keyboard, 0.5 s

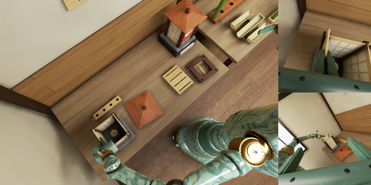R 593 647 452, -95 7 -30, -25 35 90, 110. L -207 961 18, -46 67 58, 78 0 62, 4. Base. Camera 1215, 1 96 29, 100 -1 0

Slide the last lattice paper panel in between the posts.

L> f32 s1 x4
